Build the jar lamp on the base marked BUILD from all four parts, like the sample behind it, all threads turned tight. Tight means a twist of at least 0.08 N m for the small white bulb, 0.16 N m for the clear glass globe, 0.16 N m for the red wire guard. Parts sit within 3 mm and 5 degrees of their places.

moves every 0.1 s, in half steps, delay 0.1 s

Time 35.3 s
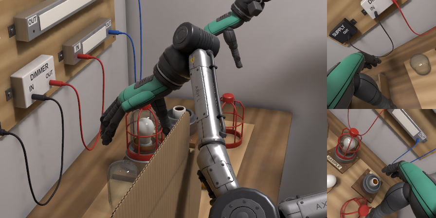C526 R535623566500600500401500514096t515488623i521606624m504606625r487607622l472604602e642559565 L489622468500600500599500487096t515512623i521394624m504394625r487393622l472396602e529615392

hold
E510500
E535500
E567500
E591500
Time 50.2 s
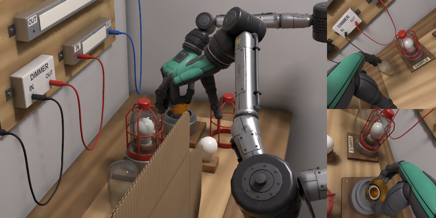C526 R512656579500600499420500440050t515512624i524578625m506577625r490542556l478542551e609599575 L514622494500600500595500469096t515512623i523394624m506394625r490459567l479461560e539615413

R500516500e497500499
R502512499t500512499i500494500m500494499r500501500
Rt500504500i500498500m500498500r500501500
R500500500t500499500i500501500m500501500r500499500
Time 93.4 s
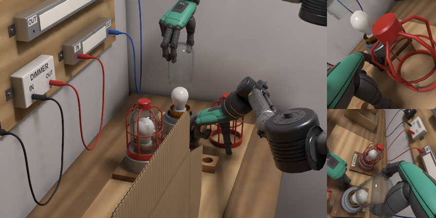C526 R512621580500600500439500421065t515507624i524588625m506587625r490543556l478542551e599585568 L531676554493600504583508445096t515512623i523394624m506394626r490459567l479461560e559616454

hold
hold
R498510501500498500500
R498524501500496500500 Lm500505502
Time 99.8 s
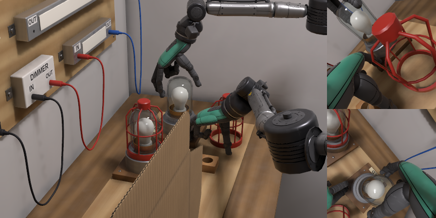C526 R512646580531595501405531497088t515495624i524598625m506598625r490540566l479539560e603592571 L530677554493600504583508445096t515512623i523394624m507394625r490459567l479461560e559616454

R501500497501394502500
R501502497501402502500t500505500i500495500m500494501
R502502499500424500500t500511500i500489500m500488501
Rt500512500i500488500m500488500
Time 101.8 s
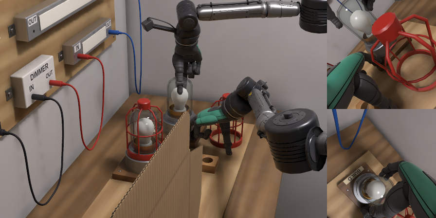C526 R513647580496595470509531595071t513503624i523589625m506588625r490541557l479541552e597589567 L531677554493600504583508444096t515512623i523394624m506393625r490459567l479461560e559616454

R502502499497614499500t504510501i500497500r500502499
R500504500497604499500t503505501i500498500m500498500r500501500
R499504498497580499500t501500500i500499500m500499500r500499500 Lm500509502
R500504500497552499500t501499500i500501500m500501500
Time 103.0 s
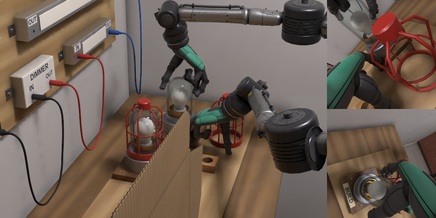C526 R513647580471595492591531528088t514495624i523598625m507598625r490541560l478541554e584592553 L530677554493600504583508444096t515512623i523394624m506394625r490459567l479461560e559616454

Rr500499503
Rr500500502
Rl500500501
R499502503500496500500r500500501
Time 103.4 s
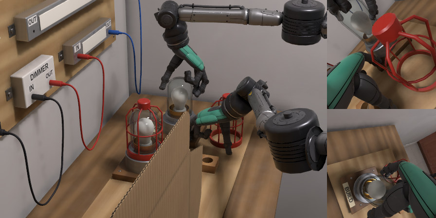C526 R513647580471595492591531528088t514495624i523598625m506598625r490540565l479539559e584592553 L531676554493600504583508444096t515512623i523394624m506394626r490459567l479461560e559616454

R499500503500474500500e512490519
R497500503500446500500
R496500506500418500500 Lm500508502
R494502507500396500500
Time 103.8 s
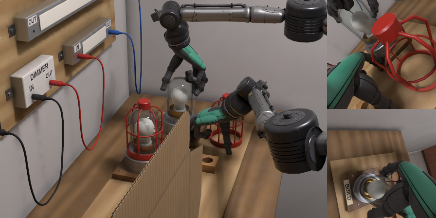C526 R513647580473595486583531546088t515495624i523598625m506598625r490540566l478539559e587590557 L531676554493600504583508444096t515512623i523394624m506394626r490459567l479461560e559616454

R494500507500388500500e541486544 Lm500508501
R493500505500386500500e541484539
R494500502500386500500
R494500501500386500500
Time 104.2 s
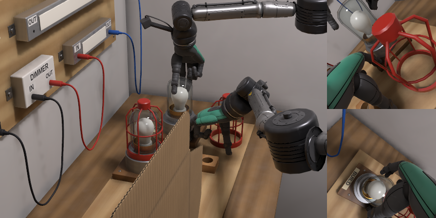C526 R512647580492595471523530592088t515495624i523598625m506598625r490540566l478539559e596588566 L530677554493600504583508444096t515512623i523394624m506394625r490459567l479461560e559616454

R493500499500386500500
R493502499500386500500e526506519
R493500499500386500500 Lm500508502
R494502496500386500500
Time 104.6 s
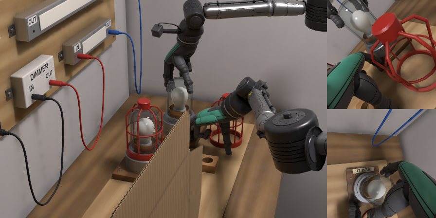C526 R512647580518595475445531578088t515495624i523598625m506598625r490540566l478539559e603589571 L530677554493600504583508444096t515512623i523394624m506394625r490459567l479461560e559616454

R496502495501388502500e502508504
R496500495499388503500
R498500496500386500500
R500504496500384500500
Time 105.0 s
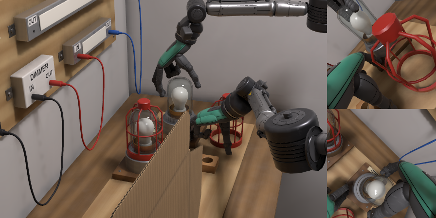C526 R512646580530595497405531509088t515495624i523598625m506598625r490540566l478539559e603591572 L530677554493600504583508444096t515512623i523394624m506394625r490459567l479461560e559616454

R500502496500384500500
R501502497500388500500t500504500i501498500m500497500
R501502497500408500500t500509500i501492500m500492500 Lm500508503
R502500499501434502500t500513500i500488500m500488500
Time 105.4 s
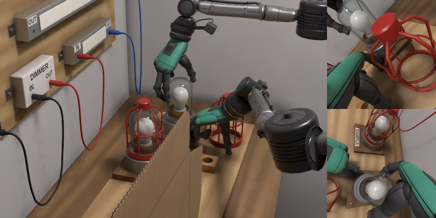C526 R512647579525595519425531442088t515495624i523598625m506598625r490540566l478539559e595594565 L530677554493600504583508444096t515512623i523394624m506394625r490459567l479461560e559616454

R501500502500486500500t500502500i500499500m500499500
R497502503500540500500t500505500i500501500m500499500r500500499l500500499e523494523 Lm500508502
R496504506500580500500t501508501i500499501m500498500r500500497l501500497
R496502506499602498500t501509501
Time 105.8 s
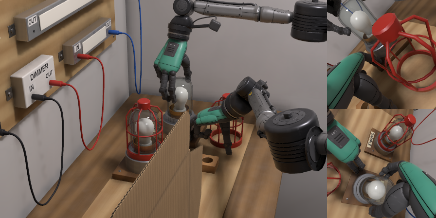C526 R512647579519595524440531426074t514502624i524592626m506591625r490540566l478539559e594594564 L531676554493600504583508444096t515512623i523394624m506394626r490459567l479461560e559616454

R496502506499610498500t501510500i499495500m500495500r500500497l501501497
R496504506500612500500t501509500r500500497l501501498e540486526
R496504506500612500500l500500498
R499502507500612500500i500496500r500500497l500500498
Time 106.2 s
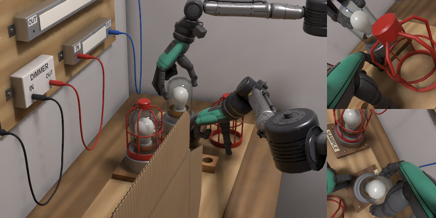C526 R512647580531595503405531491071t514505624i524590626m506590625r490540562l479540555e602592571 L531676554493600504583508444096t515512623i523394624m506394626r490459567l479461560e559616454

R501502506500612500500t502509500l500500498
R501504506500612500500e494484496 Lm500507501
R502504506499614498500r500501498l500501498
R504502505499614498500
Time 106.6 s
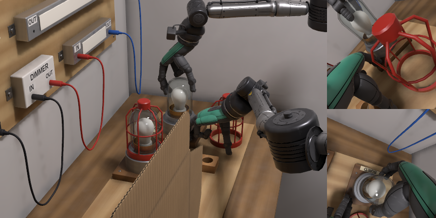C526 R512647580522595479430530565071t514505624i524590625m506590625r490540559l479540553e604589572 L531676554493600504583508444096t515512623i523394624m506394625r490459567l479461560e559616454

R503502503497612499500
R503504503497612499500r500501499l500501499e467496473 Lm500508502
R503504501499612498500
R504502498499612498500
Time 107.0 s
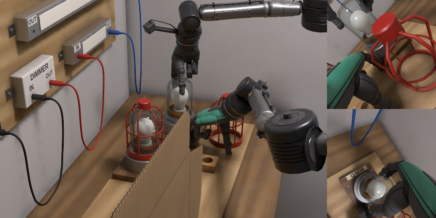C526 R513647580499595469502531595071t515504624i524590625m507590625r490541557l478541551e598588568 L531677554493600504583508444096t515512623i523394624m506393625r490459567l479461560e559616454

R504504498499612498500t500509500r499501499
R504504498497610499500t500507500i500497500m500497500e452506455
R502504499497592499500t500503500i500499500m500499500r500501500
R501502497500566500500t501500500i500501500m500501500r501499501
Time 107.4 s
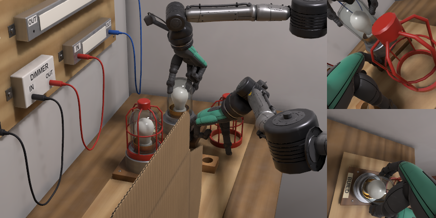C526 R513647580476595480572531562071t515504624i524590625m507590625r490542556l478542551e589590560 L530677554493600504583508444096t515512623i523394624m506394625r490459567l479461560e559616454

R500502500500536500500t501499500i500502500m500502500
Rt500499500i500502500m500502500
R499502503498502501500t500498500i500503500m500503500 Lm500508503
Rt500495500i500505500m500505500l500500501
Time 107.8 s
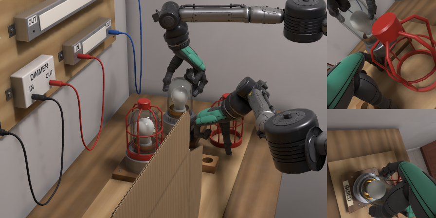C526 R513647580472595489588530536075t514502624i524592625m507592625r491541557l478542551e585591555 L531677554493600504583508444096t515512623i523394624m506394625r490459567l479461560e559616454

Rt501492500i500506500m500506500r499499502l500499504
Rt501494500r499499506l500499503
Rt501498500i499501500l501498505 Lm500508502
R498502501500498500500l500500503
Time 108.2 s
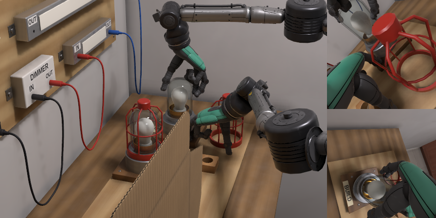C526 R513647580471595489588531536089t515494624i524599625m507598625r490540560l478541554e586591555 L531676554493600504583508444096t515512623i523394624m506393626r490459567l479461560e559616454

R496502502500478500500r500500502l500500503
R495500504500450500500r500500502l500500502
R497500508500424500500r500500502
R496500506500404500500r500500502 Lm500508501
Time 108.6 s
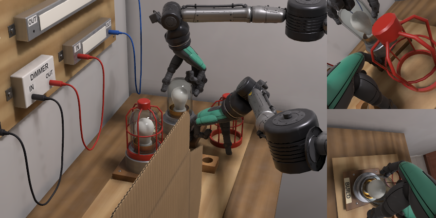C526 R513647580474595484580531551088t515495624i523598625m507598625r490540564l478540558e588590558 L531676554493600504583508444096t515512623i523394624m506394626r490459567l479461560e559616454

R493500505500394500500l501500501e541486539
R493500503500392500500e539486535
R493502503500392500500l500499501e538494532
R492500501501392502500e537498530 Lm500508502
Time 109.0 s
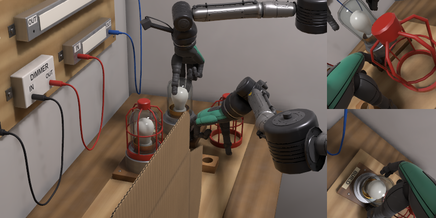C526 R513647580493595470522531593088t515495624i523598625m507598625r490540566l479540559e596588566 L531677554493600504583508444096t515512623i523394624m506394625r490459567l479461560e559616454

R494500501501392502500e535502526
R493502499500392500500
R493502499500392500500l501500500
R495502498500392500500
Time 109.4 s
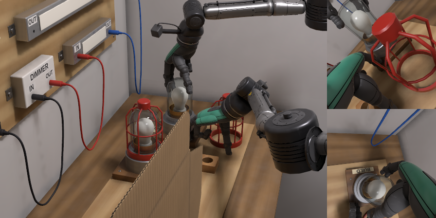C526 R512647580517595474447531579088t515495624i523598625m507598625r490540566l478539560e603589571 L530677554493600504583508444096t515512623i523394624m506394625r490459567l479461560e559616454

R497500497500392500500e506508504 Lm500508503
R496500495501390502500
R498500496501390502500
R499502498500392500500
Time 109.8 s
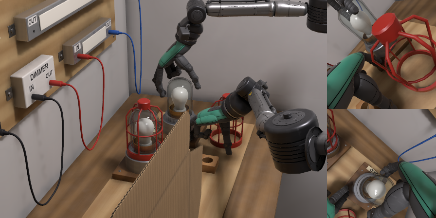C526 R512647580530595495406531515088t515495624i523598625m507598625r490540566l479539560e604591572 L531676554493600504583508444096t515512623i523394624m506393625r490459567l479461560e559616454

R499502498500392500500
R500504496500392500500t500504500i500498500m500498500e457504466
R501504497500408500500t500509500i500492500m500492500
R499500498501434502500t500513500i500488500m500488500
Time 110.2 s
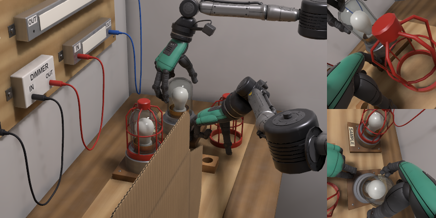C526 R512647579525595518424531442087t515496624i523598625m507598625r490540566l479539560e597594567 L531676554493600504583508444096t515512623i523394624m506394626r490459567l479461560e559616454

R498502501500484500500t500507500i500489500m500489500 Lm500508501
R497502503500534500500t499501500i501500500m500495500
R497502508499574498500t500507501i500499500m499500500
R498502510499598498500t500513501i499497500m499498500r500501498l500501498e543490534
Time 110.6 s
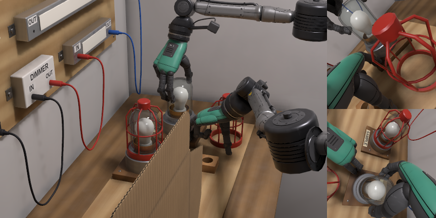C526 R512647579521595522434530431072t515502624i524589625m507588625r490540566l479539560e595594565 L530677554493600504583508444096t515512623i523394624m506394625r490459567l479461560e559616454

R497502508500608500500t501516500i499494500m499495499r500500497l501500497e542484532 Lm500507502
R497504508500610500500t501514500m500494500r500500497l501500497
R499504507500610500500t501513500i499493501r500500497l501500497
R499504507499610498500r500500497 Lm500508502
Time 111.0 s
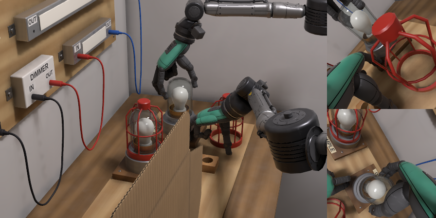C526 R512647580531595501405531497070t515505624i524590625m506590625r490540563l479539557e603592571 L531677554493600504583508444096t515512623i523394624m506393625r490459567l479461560e559616454

R501504506499610498500r500500497l500500498e500484500
R500504504499610498500i499493500r500500497l500500498
R500504504499610498500
R500504504499610498500r500501497l500501498e469490479
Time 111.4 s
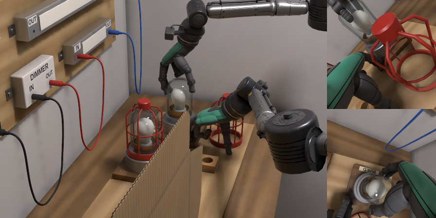C526 R512647580521595478433530568070t515505624i524590626m506589625r490540560l479539554e604589572 L531677554493600504583508444096t515512623i523394624m506393625r490459567l479461560e559616454

R500504504497610499500
R501504502497610499500
R501504502499600498500t506514500i499495500r500501499l500501499
R501504502498586496500t509514500
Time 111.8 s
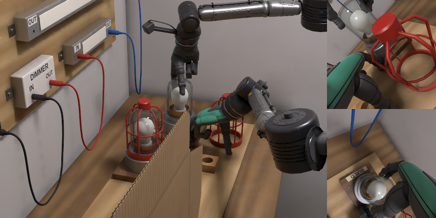C526 R512647580501595470494530595070t511504624i524589625m507589625r490541557l479540552e598588567 L531677554493600504583508444096t515512623i523394624m506393625r490459567l479461560e559616454

R501504502497568497500t515514500i498495500r499501499l500501499e470498471 Lm500509502
R503504501497550497500
R499502503497530499500
R499502503497514499500t509514500r500501499
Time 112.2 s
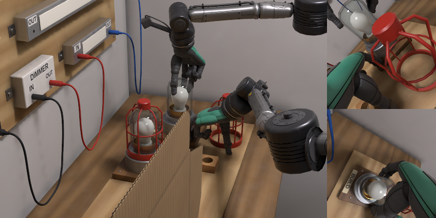C526 R512647580484595475549530582070t513504624i524589625m507590625r490542556l478542551e592588562 L531677554493600504583508444096t515512623i523394624m507393625r490459567l479461560e559616454

hold
hold
Rt503508500i499497500m499496499 L500500496
Rt500501500i500499500m500499500 L501484493m500509503
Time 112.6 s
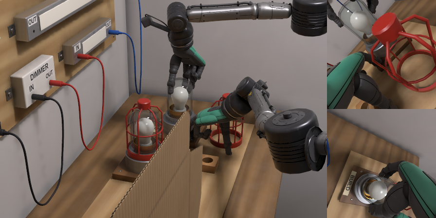C526 R512647581483595476553530579070t516505624i524588625m507590625r490543556l478542551e591589562 L530677554493600504583508444096t515512623i523394624m506394625r490459567l479461560e559616454

Rt500499500i500501500m500501500 L511464480e473482479
R500498500t501499500i500502500m500502500 L522448465499502498500m500497500e457478460
R499484498502498499500t501499500i500503500m500503500 L532440447499514498500m500493498e445480439
R503472497505494496500t501499500i500503500m500503500 L540434435499528498500m500493498e442480421
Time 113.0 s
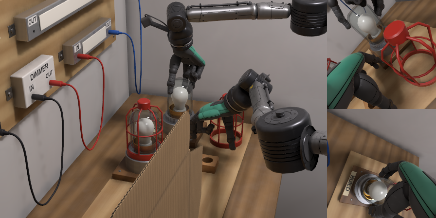C526 R512648581483595475554530578073t515502624i524589625m507591625r490543556l478542551e591589562 L533670550495600503583506444096t515512623i523394624m506401628r490459567l479461560e554613449

R524470490510490493500t500493500i500507500m500507500r500498502l500499502 L541426428499548498500m500496498e441476403
R551478482514486492500t499506501i500496500m499497500r500498510l501497509 L543424427497566499500e448470398
R577484476516482491500t499513501i500489500m499489500 L543432429497580499500e457470401
R590486472518480490500i500488500 L543446433499584498500e469474409
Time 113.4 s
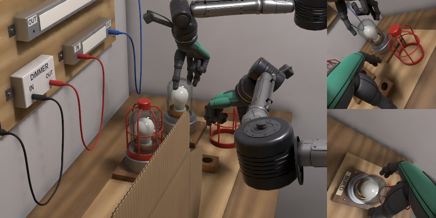C526 R515643580487597480550524583082t516498624i524595625m507596625r490541557l478541552e596585566 L540657538496600504565506424096t515512623i523394624m507394625r490459567l479461560e541608430

R592486471519480489500t500510500i500495500m500488500r500500502 L536466441499572498500
R584484473518480490500t500501500i500495500m500495500 L528482453500556500500
R569490477514484492500t500502500m500495500 L519494468499540498500
R551496482510488493500t500499500i500499500m500499500 L513498479499524498500
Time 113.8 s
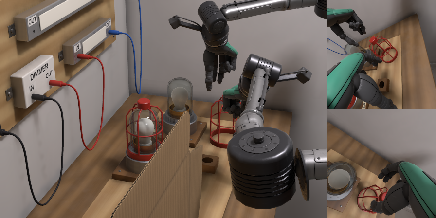C526 R537639573497600494537507593053t515513625i524582625m506581625r490540566l479539560e611582575 L549647523498600505511505401096t515512623i523394624m507394625r490459567l479461560e537605414

R530502489507492497500t500505499i500498500m500497499r500500499l500501499 L507500491501512497500
R517508495506496498500t500502500i500499500m500499500r500500501l500501500 L501500497
Rt500503500i500497500m500497500r500500499 L498500501500500500500
Rt500499500i500499500m500500501r500500501
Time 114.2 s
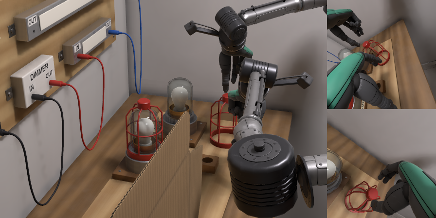C526 R545639571499600501531500595048t515516624i524579625m506578625r490540566l479539559e616583577 L551647521500600506500506400096t515512623i523394624m507394625r490459567l479461560e537605411

Rm500501500
Rt500499500i500501500 L502498499
hold
hold
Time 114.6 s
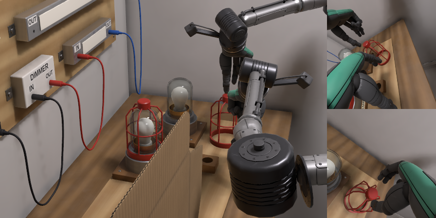C526 R545639571500600501531499595048t515515624i524578625m506578625r490540566l479540560e615583577 L551647521500600506500506400096t515512623i523394624m507394625r490459567l479461560e537605411

R502500499
L501500497
hold
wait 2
R499512498
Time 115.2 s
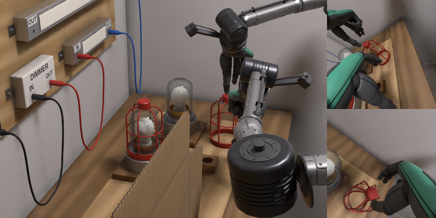C526 R545640571500600501531500595048t515515625i524578625m506579625r490540566l479540560e616583578 L551647520499600506500506400096t515512623i523394624m507394625r490459567l479461560e537605410

R499524498499500498500
R498528496
R498526496t500503500i500497500m500497500e495500498
R499520498t500509500i500491500m500492500
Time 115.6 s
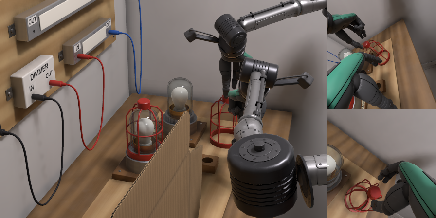C526 R545644571501600500531500595048t515515625i524578625m506579625r490540566l479540560e615584577 L551647520500600506500506400096t515512623i523394624m507394625r490459567l479461560e537605410

R500512500t500512500i500488500m500488500
Rt500512500i500488500m500488500
Rt500502500i500499500m500498500
R500500500t501507498i499497499m500498499r500500499l500500499
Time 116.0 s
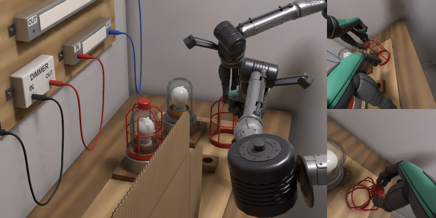C526 R545647570501600500531500595027t515525625i524567626m506567625r490540566l479540560e614584577 L551647520500600506500506400096t515512623i523394624m507394625r490459567l479461560e537605410

Rt502518494i498492497m500494497r500500497l500500497
R500496500t503527490i498487496m500488495l501500497
R500482500t502525491r500500497
R500464500500494500500t502525491i498485495m499486495r500500497l501501498 L500500500499500498500
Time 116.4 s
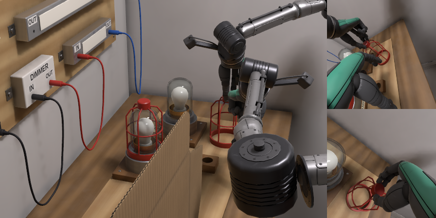C526 R544647570501600500531500595024t516528624i523567625m506567625r490540564l479540557e614584577 L551647520500600506500506400096t515512623i523394624m507394625r490459567l479461560e537605410

R498440501500470500500l501500498
R494418501500442500500r500500497l500500498 L499498503
R488400503501416502500m500487495r500500497l500500498 L493498514500490500500
R483388505501396502500e580480518 L484502529500478500500
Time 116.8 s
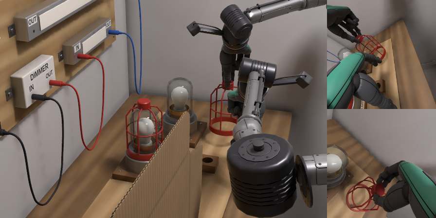C526 R543635571501600500509500600023t515528624i523566625m505566625r490540561l479540555e619581579 L551647521501600505500505400096t515512623i523394624m507394625r490459567l479461560e537605411

R473380509500388500500r500501497l500501498e575482513 L473512549500464500500
R464378511500386500500e555486507 L462524564500454500500
R448384516500388500500 L455542574500442500500
R437398521500390500500r500501499l500501498 L454560576501434502500
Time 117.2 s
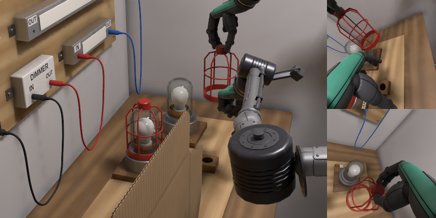C526 R539613572501600500442500582023t515528624i523566625m506566625r490541558l479541553e634577581 L546648528500600505520505402096t515512623i523394624m507394625r490459567l479461560e538606420

R427438523499396503500 L457562573501438502500
R419480524499402503500 L461556567501444502500
R424506522499406503500t502525491r499501499 L465546556501450502500
R442518516499408503500 L473536544501460502500
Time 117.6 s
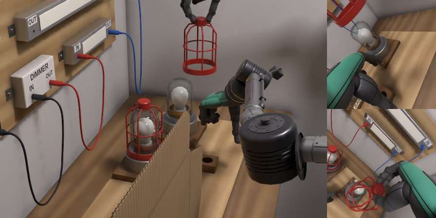C526 R523596577501600501400501506023t515528624i523566625m506566625r490542557l478542551e626575579 L536662546498600504565504424096t515512623i523394624m507394625r490459567l479461560e547611440

R456524510498412501500 L480528535501470502500
R474522505501422502500 L487522521501478502500
R487518499501438502500 L493518509501484502500
R495510498501466502500 L499510503
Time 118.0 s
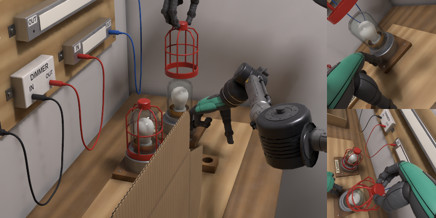C526 R513600580500600500417500445023t515528624i523566625m506566625r490542556l478542551e606577572 L531668554497600503581504441096t515512623i523394624m507394625r490459567l479461560e556612452

hold
hold
hold
R501500502500500500500
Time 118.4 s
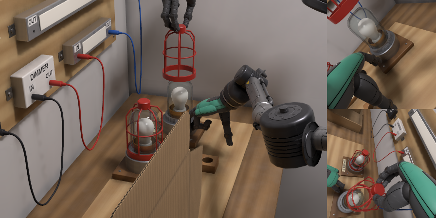C526 R512601580499600500426499433023t515528624i523566625m506566625r490542556l478542551e601577568 L531670554496600503583505444096t515512623i523394624m507394625r490459567l479461560e557613453

R500500500
R499504498500498500500 L500504500
R500510500500496500500t501525491i499486496r500501500 L498512501498500501500e504498505
R501524502499494498500e497502497 L498520501e508500508
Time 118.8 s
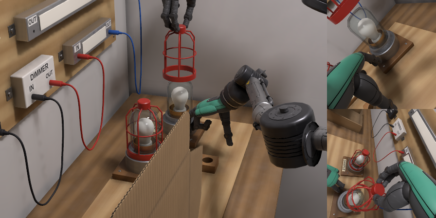C526 R512602580499600500427499432023t515528624i523566625m506566625r490542556l478542551e601578568 L531670554496600503583505444096t515512623i523394624m507394625r490459567l479461560e557613453

R501538502499490498500 L500524500e507506506
R500546500500486500500 L500524500500498500500
R499556498500484500500 L500520500
R499558498500484500500 L500516500
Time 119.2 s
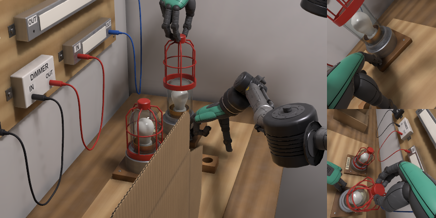C526 R512610581500600499432500427023t514528624i525566625m506566625r490543556l478542551e600580568 L530675554496600502583505445096t515512623i523394624m507394625r490459567l479461560e559614455

R502558499500484500500 L502514499
R500554500500484500500 L501516497
R498546501500486500500 Lm500500501
R496536502500490500500 Lm500501502
